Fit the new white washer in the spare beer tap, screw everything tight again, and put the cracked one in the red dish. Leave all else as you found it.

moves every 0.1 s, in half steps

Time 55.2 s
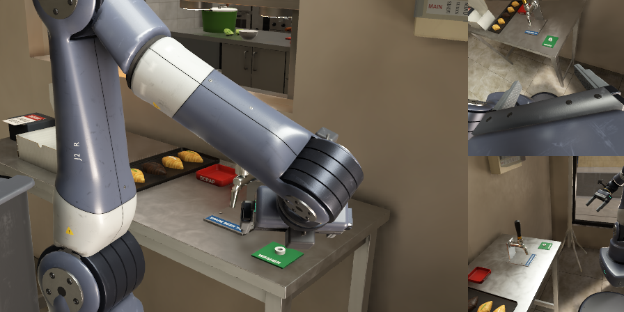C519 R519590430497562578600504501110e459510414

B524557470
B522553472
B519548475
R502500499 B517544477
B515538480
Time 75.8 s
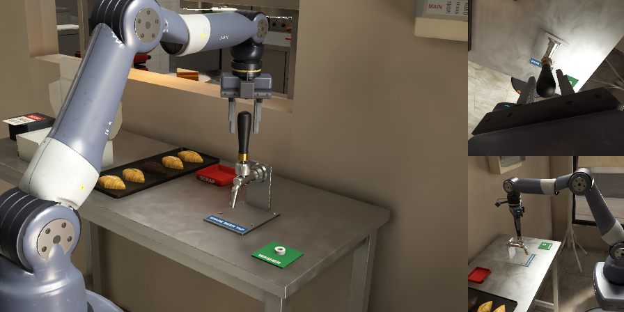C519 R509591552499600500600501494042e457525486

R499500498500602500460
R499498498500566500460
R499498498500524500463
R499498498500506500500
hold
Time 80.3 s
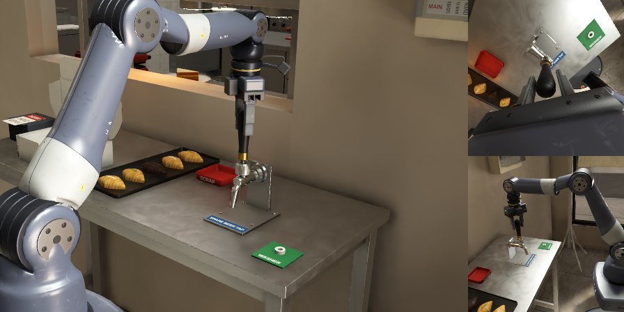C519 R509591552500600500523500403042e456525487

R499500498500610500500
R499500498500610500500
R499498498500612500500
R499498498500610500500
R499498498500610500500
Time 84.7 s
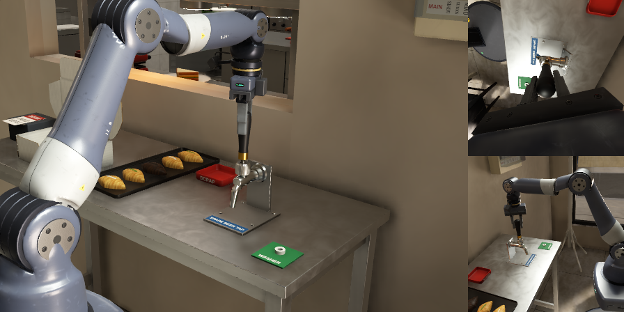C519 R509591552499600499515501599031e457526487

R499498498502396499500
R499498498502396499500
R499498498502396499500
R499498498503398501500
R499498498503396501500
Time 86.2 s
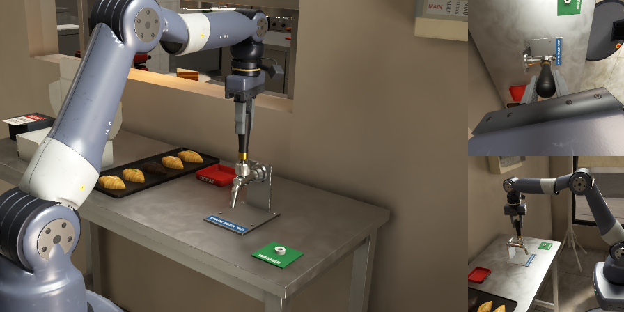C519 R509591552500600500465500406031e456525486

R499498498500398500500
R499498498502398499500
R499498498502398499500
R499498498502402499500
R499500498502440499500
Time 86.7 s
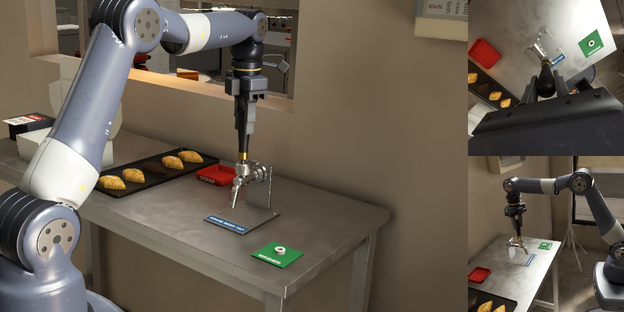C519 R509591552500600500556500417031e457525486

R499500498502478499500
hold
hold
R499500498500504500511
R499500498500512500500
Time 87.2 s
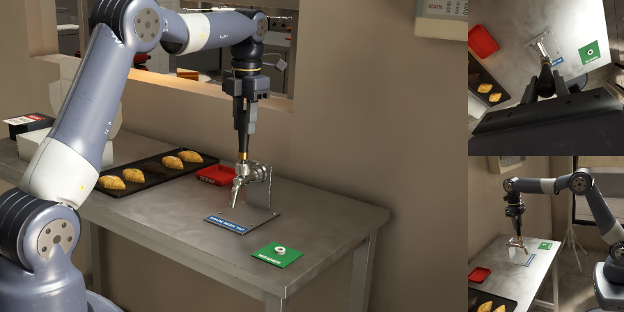C519 R509591552500600500563500423033e456525487

R499498498500544500500
R501498497500578500500
R501498497500594500500
R499498498500596500500
R499498498500596500500
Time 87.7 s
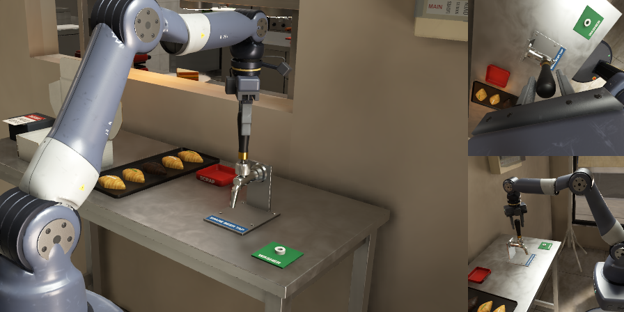C519 R509591552500600500501500400042e456525487

R499498498500596500500
R499498498500596500500
R499498498500598500500
R499500498500598500500
R501500497500596500500
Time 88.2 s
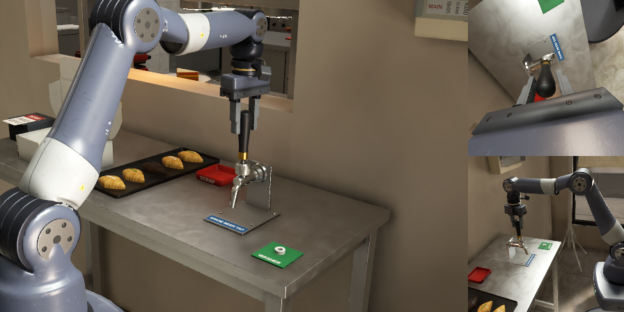C519 R509591552500600500421500439042e456525487

R499498498500596500500
R499498498500590500460
R499498498500558500460
R501500497501524502461
hold
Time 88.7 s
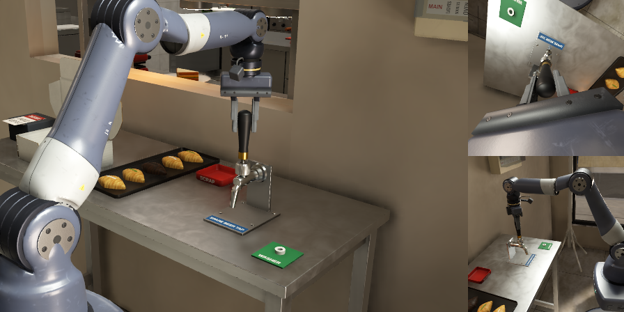C519 R509591552500600500400500497032e456525487

R498500496500500500500
hold
hold
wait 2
R499498498500458500500
R499498498500416500500
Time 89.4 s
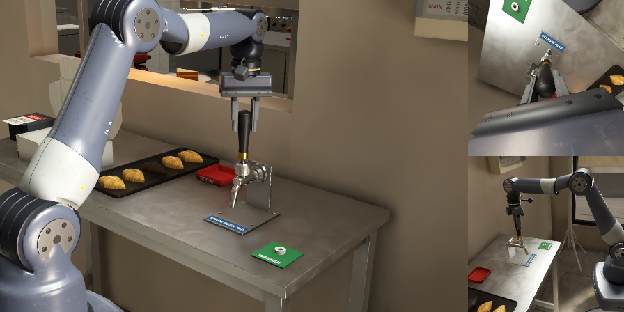C519 R509591552500600500403500476031e456525487

R499498498500404500500
R499496498502402499500
R499496498502402499500
R499496498502402499500
R499496498502400499500
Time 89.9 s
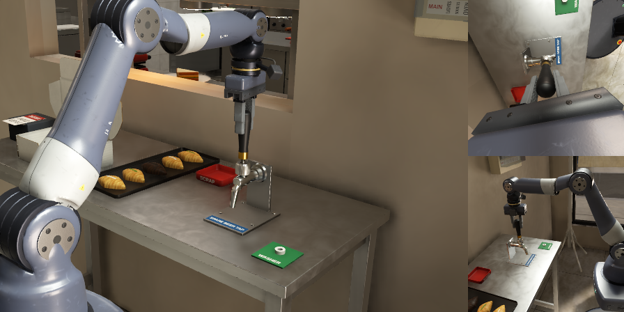C519 R509591552500600500461500408031e456525486

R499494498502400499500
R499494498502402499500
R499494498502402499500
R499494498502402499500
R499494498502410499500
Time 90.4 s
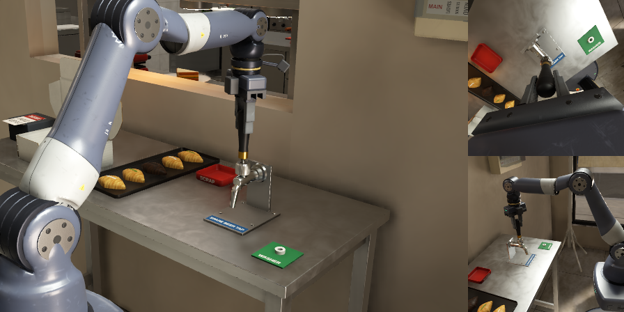C519 R509590552500600500550500413031e456525486

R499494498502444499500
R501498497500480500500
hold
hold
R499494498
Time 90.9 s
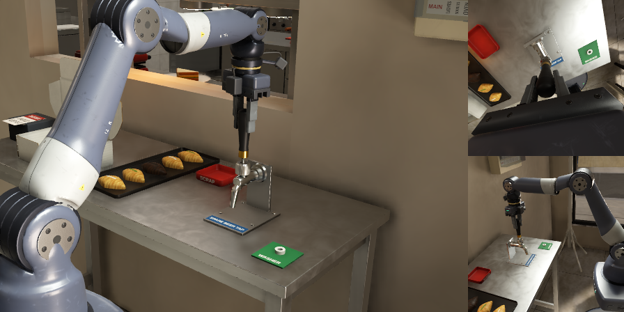C519 R509590552500600500564500423031e456525486

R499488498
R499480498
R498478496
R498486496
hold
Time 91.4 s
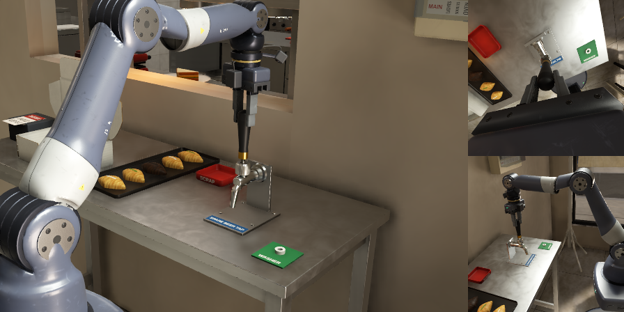C519 R509586552500600500564500423031e456525486

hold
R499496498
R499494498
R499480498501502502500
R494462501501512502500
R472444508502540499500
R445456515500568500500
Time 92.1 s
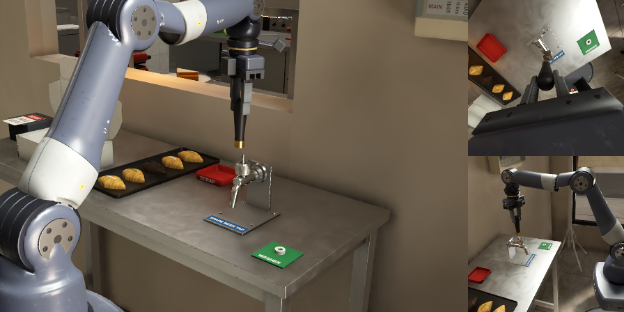C519 R505579554500600500546500411031e455524486

R422480523500588500500
R408502527500600500500
R410530526499604503500
R421554525499606503500
R438570519501608502500
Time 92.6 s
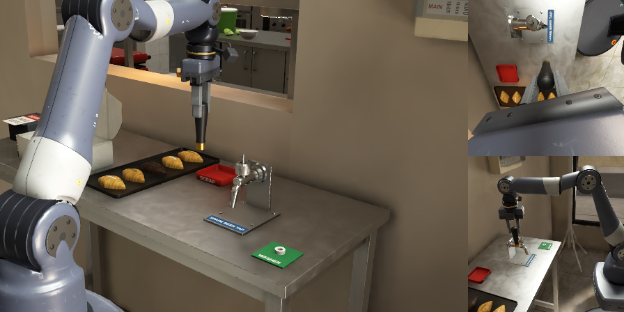C519 R482586561500600500454500411031e445521486

R453578513500606500500
R466584509500604500500
R474586507501604502500
R481584503501602502500
R489580501500598500500
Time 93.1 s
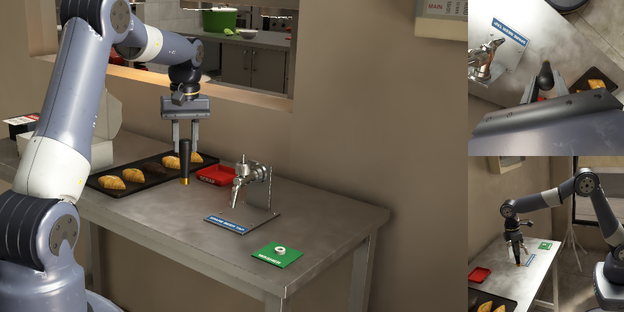C519 R474610564501600500401500488031e443523490

R496568500500584500500
R497556499501568502500
R499542498501550502500
R501532497500532500500
R501526497500516500500
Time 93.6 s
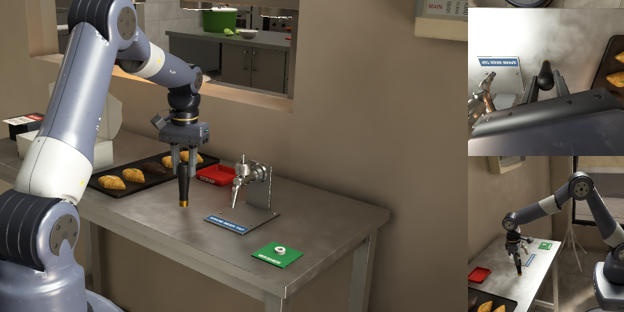C519 R474623564500600500407500538031e445526494

R499520498
hold
hold
R501500497
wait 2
R499504498
R499508498
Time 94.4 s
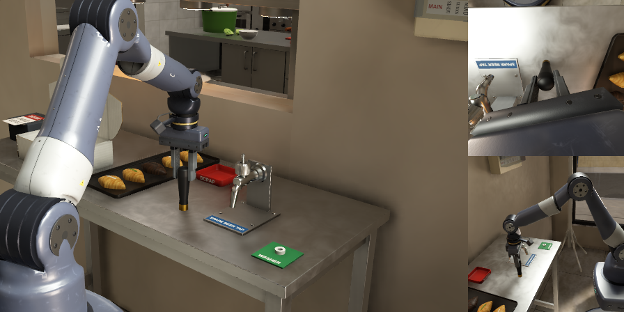C519 R474625564500600500408500538031e445527495

R501498497
hold
hold
hold
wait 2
R499498498500500500515
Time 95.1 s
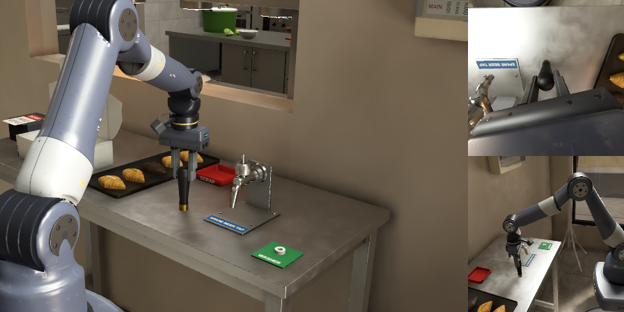C519 R474625564500600500408500538033e445527495

hold
hold
hold
R501494497500500500508
R501476497
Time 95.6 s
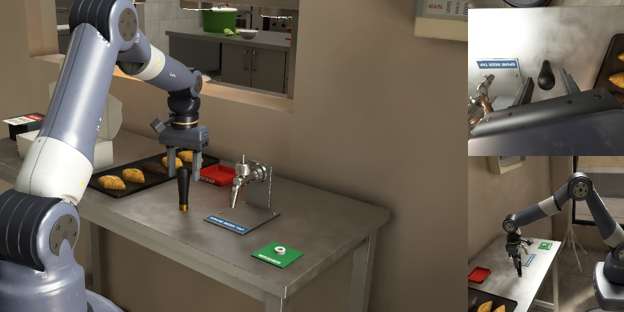C519 R474624564500600499408500538054e445527495

R501454497500506500500
R503438496500528500500
R509432495500554500500
R520442492500580500500
R530454489500598500500
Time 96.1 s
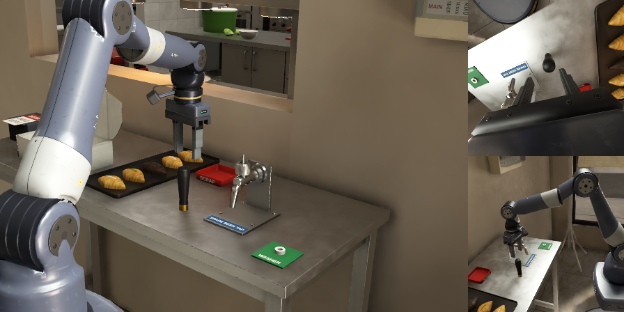C519 R477609563500600500436500577054e444523490

R537464485500606500500
R542466485500608500500
R544470484500608500500
R545476483501608502500
R547478482501608502500
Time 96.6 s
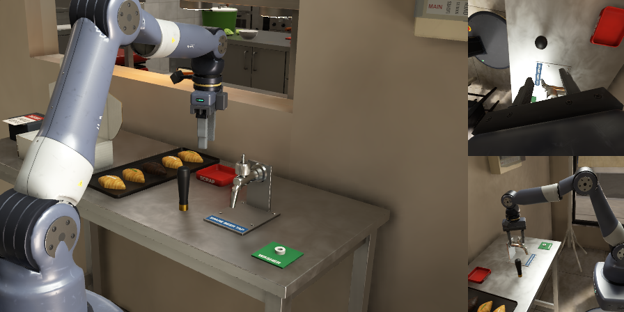C519 R489601559500600500532500595054e448523488

R548480484500608500500
R549486481498610501500
R549490481498608501500
R549494481500606500500
R550500483500606500500
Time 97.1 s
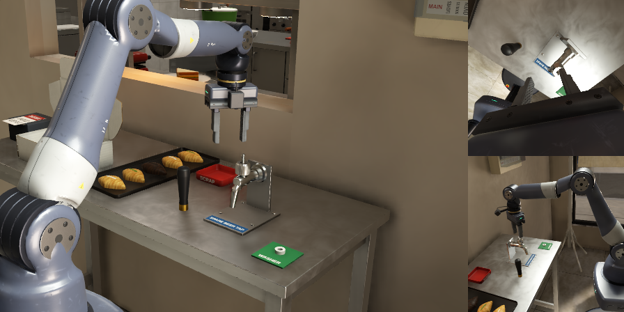C519 R502598554499600500598501521054e453524487

R545510483500602500500
R536522486500592500500
R520534492499572498500
R509542495499546498500
R501548497500522500500
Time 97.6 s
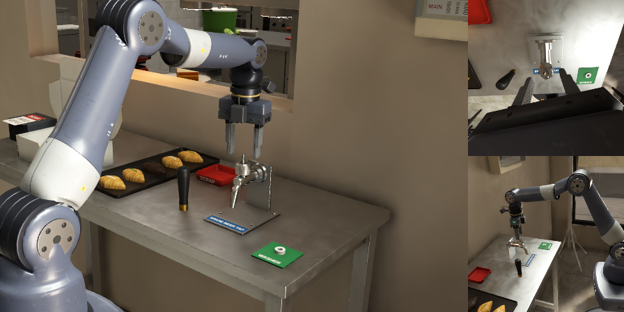C519 R509606552500600500590500457054e458527488

R499550498
R499542498
R499528498500498500460
R499512498500498500460
R499502498500500500460
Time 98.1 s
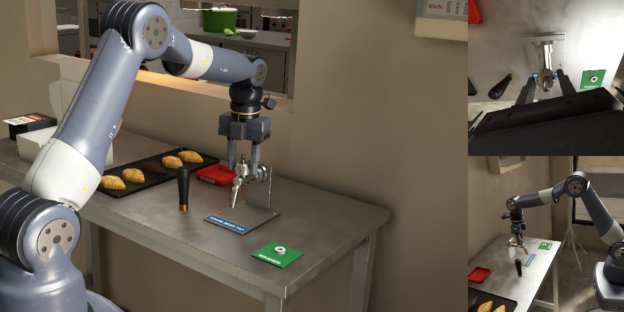C519 R509615552499600500590501456041e459529490

R499498498502500499460
R501498497502500499464
R501498497500500500500
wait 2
R499498498500458500500
R499498498500414500500
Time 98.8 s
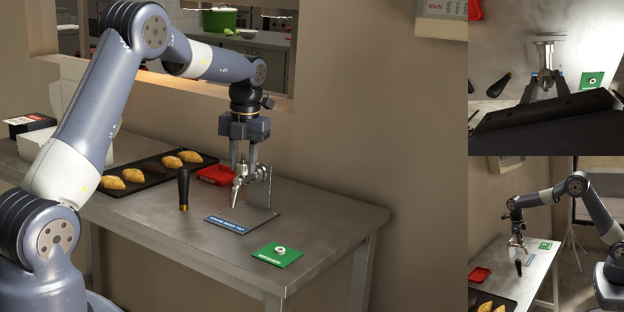C519 R509615552500600500595500468033e459528490

R499498498500398500500
R501498497500398500500
R501498497500396500500
R501498497502396499500
R501498497502396499500
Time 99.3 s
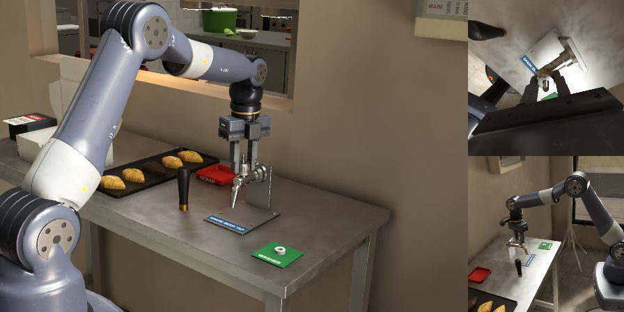C519 R509615552499600500580501561033e459529490

R501498497502398499500
R501498497501398497500
R501498497501396497500
R501498497502396499500
R501498497502396499500
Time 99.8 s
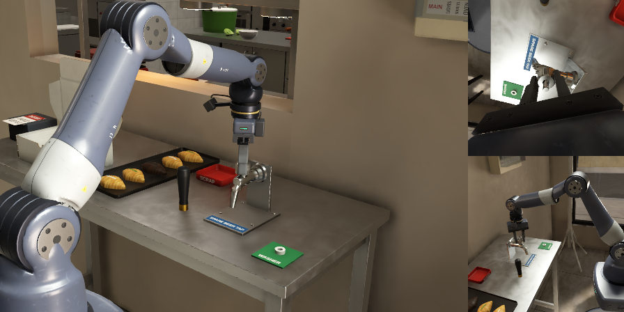C519 R509615552500600499495501600033e459529490

R501498497502398499500
R501498497502396499500
R501498497502396499500
R499498498502398499500
R501498497502396499500
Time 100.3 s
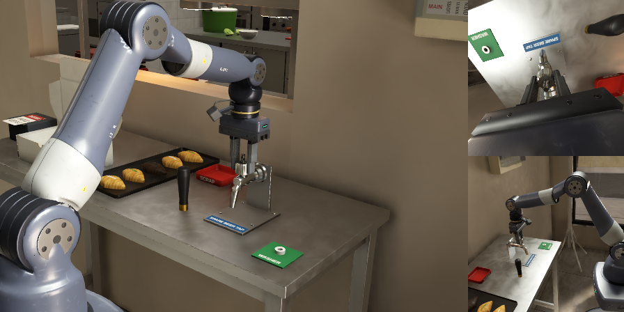C519 R509615552500600499415501552033e459529490

R501498497502396499500
R501498497502398499500
R501498497502398499500
R501498497502396499500
R501498497500396500500
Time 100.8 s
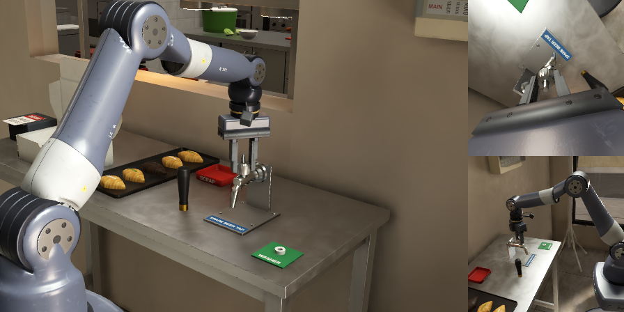C519 R509615552501600500409500458033e459528490

R501498497500396500500
R501498497500396500500
R501498497502398499500
R501498497502398499500
R501498497502396499500
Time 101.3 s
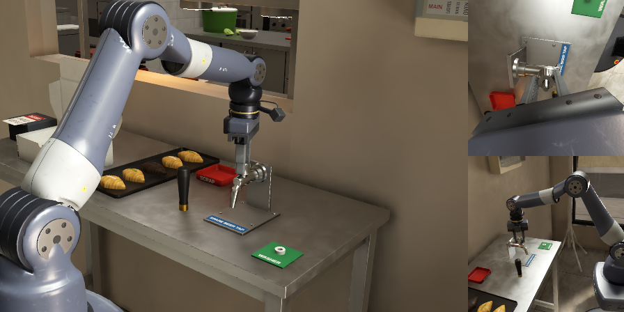C519 R509614552500600500484500401033e459528490

R501498497502396499500
R501498497502398499500
R501498497502406499500
R501498497502440499500
hold
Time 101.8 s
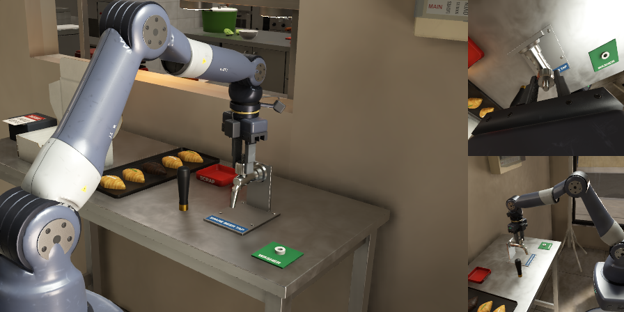C519 R509614552500600500563500422033e459528490

hold
hold
R501498497502502499512
R501498497502512499500
R499498498503550501500
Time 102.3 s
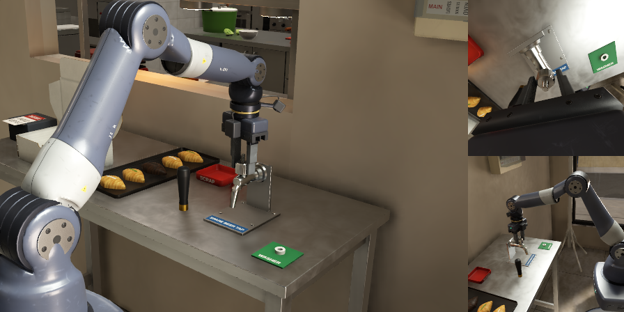C519 R509614552500600500561500421045e459528490

R499498498501588502500
R499498498500606500500
R500500500500610500500
R499500498500608500500
R499498498498610501500
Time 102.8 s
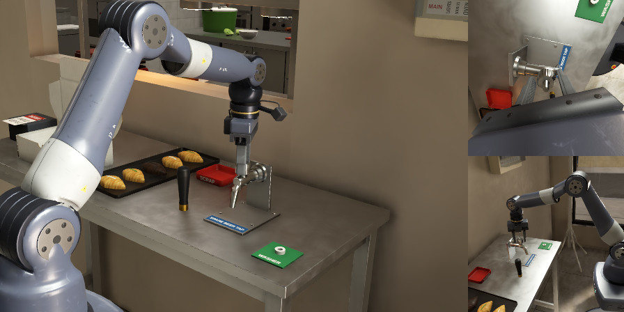C519 R509614552501600500472500404045e459528490

R499498498501610502500
R499500498501608502500
R499498498500608500500
R499498498500610500500
R499498498500610500500
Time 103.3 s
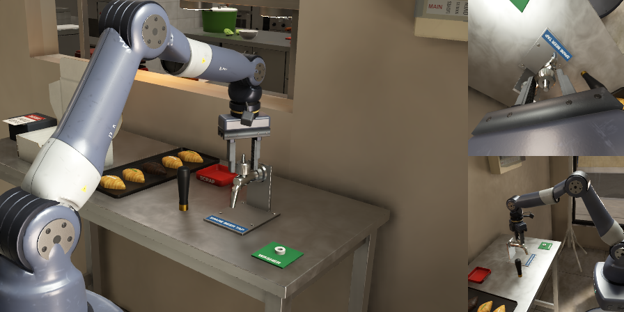C519 R509614552501600500403501476045e459528490

R501498497499610503500
R499500498501610502500
R499500498500610500500
R499498498500610500500
R499498498500610500500
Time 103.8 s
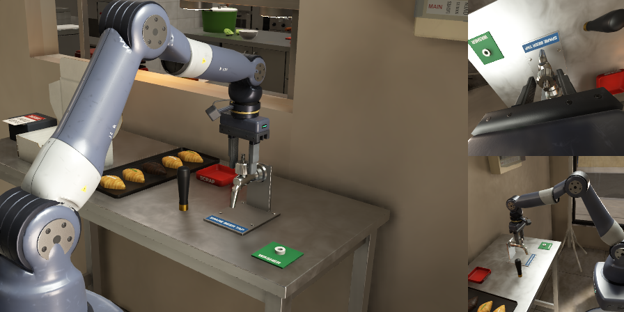C519 R509614552500600500430500572045e459528490

R499498498500610500500
R499498498501608502500
R499500498501610502500
R501500497500610500500
R499498498500610500500
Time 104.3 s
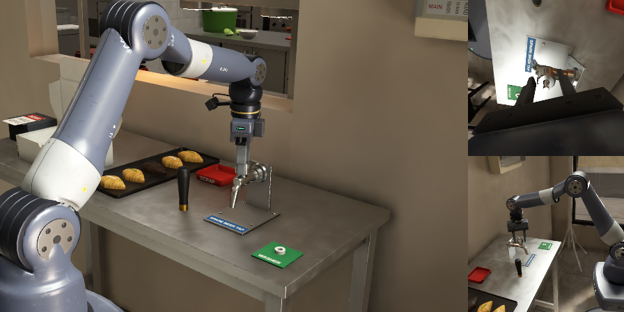C519 R509614552500600500526500596045e459528490

R499498498501610502500
R499498498501610502500
R499498498498610501500
R499498498498610501500
R500500500500608500500
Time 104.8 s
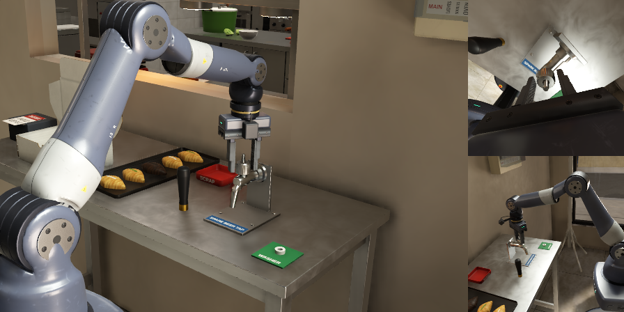C519 R509614552499600500597501526045e459529490

R501500497500608500500
R499498498500602500460
R499498498500566500460
R499498498500526500460
R501498497500506500464
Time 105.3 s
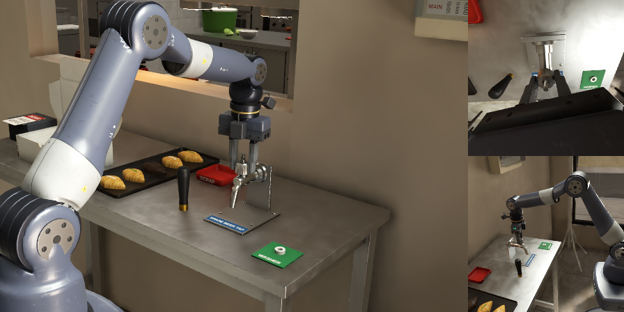C519 R509614552499600500590501456034e459528490

hold
hold
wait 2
R499498498500456500500
R499498498502412499500
R499498498502398499500
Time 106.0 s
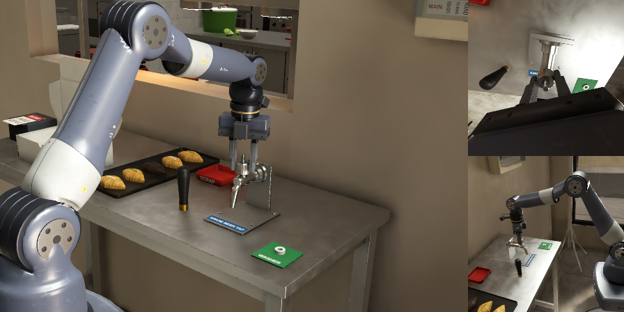C519 R509614552500600500599501487034e459528490

R499498498500398500500
R501498497500398500500
R501498497502396499500
R501498497502398499500
R501498497501398497500
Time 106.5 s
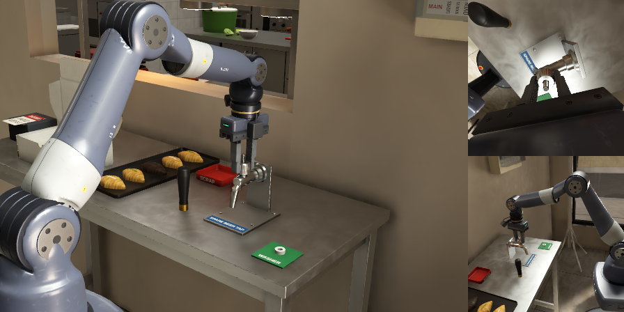C519 R509614552499600500567501574034e459529490

R501498497501396497500
R499498498500396500500
R499498498500396500500
R499498498502398499500
R501498497502398499500
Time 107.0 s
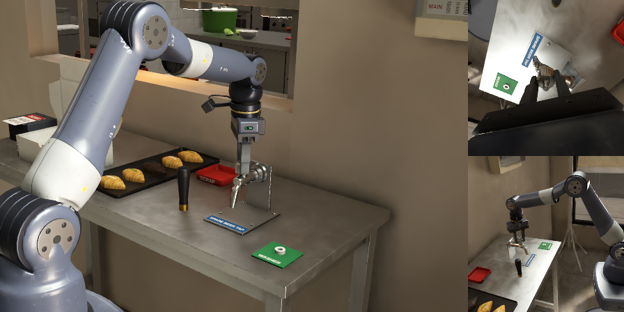C519 R509614552500600499475501597034e459528490

R501498497502398499500
R501498497502396499500
R501498497502396499500
R501498497500398500500
R501498497500398500500
